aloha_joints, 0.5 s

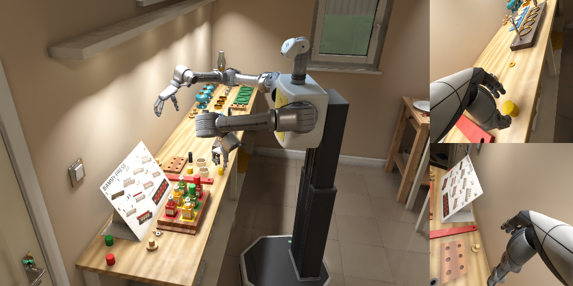R joints 48 68 -35 108 73 -67 16, 682 -335 1163, 0 0 -100, 88 48 0, 104, tips 9 -10 133, 25 112 135, 6 113 135, -11 113 131. L joints 87 11 -105 105 -148 48 -97, 391 -163 901, 1 0 -100, -53 85 0, 48, tips 13 -19 134, 26 -83 136, 7 -83 135, -11 -43 71. Torso joints 853. Base. Camera 507 1441 1915, -4 -88 -48, -100 5 0
[1.514, 0.190, -1.826, 1.828, -2.578, 0.840, -1.691, 0.46, 0.013, -0.019, 0.134, 0.026, -0.083, 0.136, 0.007, -0.083, 0.135, -0.011, -0.043, 0.071, 0.839, 1.186, -0.616, 1.877, 1.279, -1.177, 0.285, 1.00, 0.009, -0.010, 0.133, 0.025, 0.112, 0.135, 0.006, 0.113, 0.135, -0.011, 0.113, 0.131, 0.853, 0.000, 0.000, 0.000]

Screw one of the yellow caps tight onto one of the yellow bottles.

[1.467, 0.167, -1.853, 1.777, -2.610, 0.818, -1.696, 0.34, 0.014, -0.025, 0.134, 0.026, -0.074, 0.135, 0.007, -0.075, 0.135, -0.011, -0.044, 0.070, 0.839, 1.186, -0.616, 1.878, 1.279, -1.177, 0.286, 1.00, 0.009, -0.010, 0.133, 0.025, 0.112, 0.135, 0.007, 0.113, 0.135, -0.011, 0.113, 0.131, 0.853, 0.000, 0.000, 0.000]
